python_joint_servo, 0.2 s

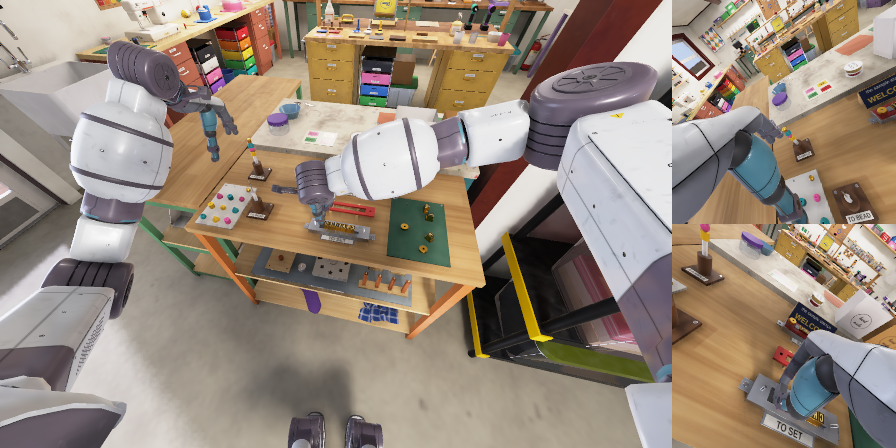R joints 109 18 -114 106 -129 76 -69, 648 78 906, -8 1 -100, 98 -19 -8, 4, tips 21 40 153, 24 74 155, 9 55 79. L joints 57 38 -10 103 38 -96 16, 763 381 1098, 0 0 -100, -100 0 0, 119, tips 21 13 152, 30 -130 154, 6 -130 154. Torso joints 513. Base. Camera 167 4 1478, 62 4 -79, 6 -100 0
right.servo_j([1.904, 0.313, -1.995, 1.857, -2.253, 1.324, -1.204])
right.gripper.move(0.004)
right.move_thumb(0.021, 0.040, 0.153)
right.move_index(0.024, 0.074, 0.155)
right.move_middle(0.009, 0.055, 0.079)
left.servo_j([0.996, 0.661, -0.175, 1.791, 0.659, -1.670, 0.273])
left.gripper.move(0.119)
left.move_thumb(0.021, 0.013, 0.152)
left.move_index(0.030, -0.130, 0.154)
left.move_middle(0.006, -0.130, 0.154)
torso.move(0.513)
base.move(0.000, 0.000, 0.000)

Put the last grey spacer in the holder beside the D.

right.servo_j([1.903, 0.309, -1.995, 1.853, -2.251, 1.329, -1.201])
right.gripper.move(0.000)
right.move_thumb(0.023, 0.053, 0.149)
right.move_index(0.026, 0.062, 0.151)
